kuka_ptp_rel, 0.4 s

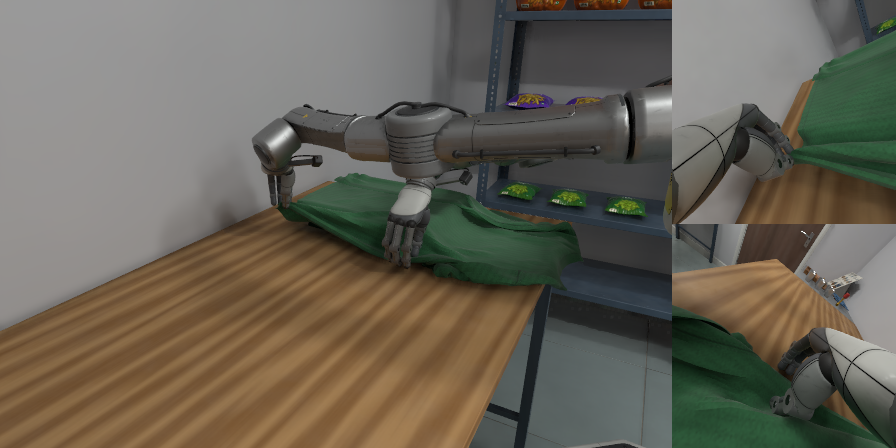R joints 62 21 -64 98 72 -60 -11, 560 147 19, 0 3 -100, -2 100 3, 42, tips 14 21 134, 25 79 135, 7 80 135, -11 80 132. L joints 76 31 -64 39 110 -45 -41, 892 157 79, 15 -17 -97, -64 73 -22, 0, tips 18 -46 133, 25 -62 135, 6 -62 135, -11 -57 131. Torso joints 659. Base. Camera 119 1051 475, 53 -76 -36, -82 -57 0

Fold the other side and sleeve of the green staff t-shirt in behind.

R: PTP_REL {A1 -0.27, A2 0.55, A3 0.09, A4 0.32, A5 0.19, A6 0.02, A7 -0.36}
R: GRIP(31.7)
R: SET_thumb({thumb_x 1.4, thumb_y 4.1, thumb_z -0.1})
R: SET_index({index_x 0.0, index_y -5.5, index_z -0.2})
R: SET_middle({middle_x 0.0, middle_y -5.2, middle_z -0.3})
R: SET_ring({ring_x 0.0, ring_y -3.2, ring_z 0.0})
L: GRIP(0.5)
